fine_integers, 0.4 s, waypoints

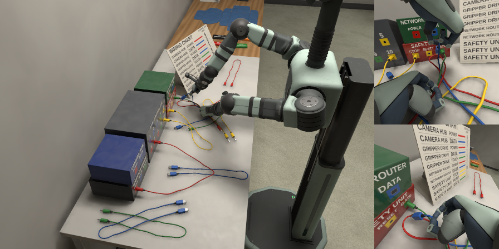R 584 -246 888, 52 15 -84, -6 -98 -21, 0, tips 15 30 91, 16 42 92, 6 38 53, -8 36 47. L 493 -218 805, 13 -64 -76, -98 -21 1, 0, tips 15 -34 90, 16 -41 91, 6 -36 57, -8 -35 51. Base. Camera 292 1127 1867, 17 -74 -65, -98 -21 -1
58413,-24572,88767,-28411,1686,-7801,0,1512,3047,9117,1599,4242,9192,562,3783,5282,-841,3584,4697,49302,-21828,80531,20165,-16268,7417,0,1466,-3359,8987,1631,-4120,9068,577,-3649,5704,-831,-3485,5067,0,0,0

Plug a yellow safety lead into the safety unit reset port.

58424,-24584,88776,-28424,1682,-7805,14,1585,3833,8702,1781,3486,8680,561,3786,5294,-837,3506,4764,49293,-21760,80059,20162,-16265,7423,0,1866,-5359,7486,2114,-2397,7510,577,-3649,5404,-830,-3586,4769,1,-17,0
